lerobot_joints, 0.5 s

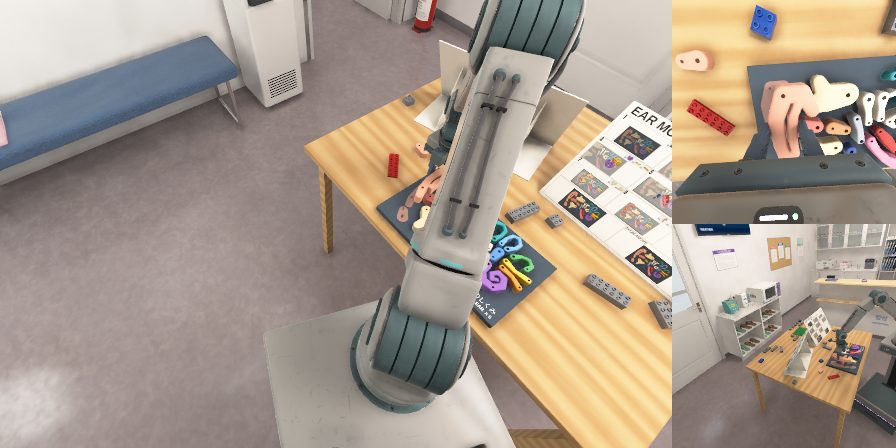R joints 37 44 1 102 -2 34 35, 479 -300 92, -1 0 -100, -93 -36 1, 39. Torso joints 521. Base. Head -16 58. Camera -10 131 788, 51 -15 -85, -28 -96 0
{"j1.pos": 36.6, "j2.pos": 44.4, "j3.pos": 1.4, "j4.pos": 102.2, "j5.pos": -2.3, "j6.pos": 34.1, "j7.pos": 35.3, "grip.pos": 36, "t1.pos": 521.1, "forward.pos": 0.0, "left.pos": 0.0, "turn_left.pos": 0.0, "pan.pos": -16.0, "tilt.pos": 58.0}

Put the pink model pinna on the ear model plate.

{"j1.pos": 34.6, "j2.pos": 47.7, "j3.pos": 1.2, "j4.pos": 98.8, "j5.pos": -2.0, "j6.pos": 33.9, "j7.pos": 36.9, "grip.pos": 26, "t1.pos": 521.2, "forward.pos": 0.0, "left.pos": 0.0, "turn_left.pos": 0.0, "pan.pos": -16.0, "tilt.pos": 58.0}
